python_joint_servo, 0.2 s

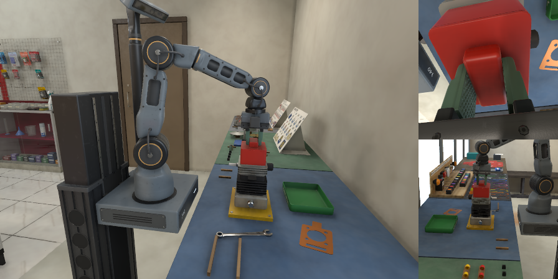R joints -17 0 113 -1 67 -73, 405 103 248, 0 -1 -100, 100 1 0, 31. Torso joints 520. Base. Camera 382 -715 456, -16 96 -25, 99 17 1
arm.servo_j([-0.295, 0.006, 1.975, -0.010, 1.165, -1.278])
arm.gripper.move(0.031)
torso.move(0.520)
base.move(0.000, 0.000, 0.000)

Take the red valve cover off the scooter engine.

arm.servo_j([-0.295, -0.015, 1.933, -0.010, 1.226, -1.279])
arm.gripper.move(0.000)
